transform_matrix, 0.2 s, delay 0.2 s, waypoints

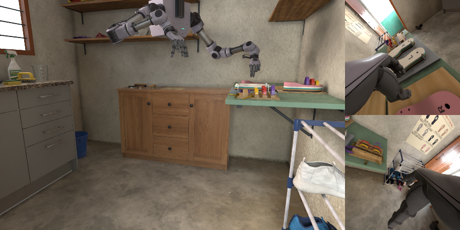R 412 -311 1103, 0 0 -100, 100 0 0, 96, tips 15 -12 123, 26 105 124, 5 106 125, -16 106 122, -40 102 103. L 491 414 965, 1 -1 -100, -55 83 -1, 43, tips 15 -18 124, 23 -76 125, 5 -76 125, -11 -40 66, -27 -38 60. Base. Camera 1391 -1272 1049, -72 66 -22, 68 73 0
right matrix: 0.000 1.000 0.000 0.412 1.000 0.000 0.000 -0.311 0.000 0.000 -1.000 1.103; gripper: 0.096; thumb: 0.015 -0.012 0.123; index: 0.026 0.105 0.124; middle: 0.005 0.106 0.125; ring: -0.016 0.106 0.122; little: -0.040 0.102 0.103
left matrix: -0.834 -0.551 0.007 0.491 -0.551 0.834 -0.012 0.414 0.001 -0.013 -1.000 0.965; gripper: 0.043; thumb: 0.015 -0.018 0.124; index: 0.023 -0.076 0.125; middle: 0.005 -0.076 0.125; ring: -0.011 -0.040 0.066; little: -0.027 -0.038 0.060
base: 0.000 0.000 0.000

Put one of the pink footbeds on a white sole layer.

right matrix: 0.000 1.000 0.000 0.412 1.000 0.000 0.000 -0.310 0.000 0.000 -1.000 1.102
left matrix: -0.838 -0.546 0.010 0.478 -0.546 0.838 -0.016 0.455 0.001 -0.019 -1.000 0.962; gripper: 0.062; thumb: 0.015 -0.007 0.124; index: 0.024 -0.087 0.125; middle: 0.005 -0.087 0.125
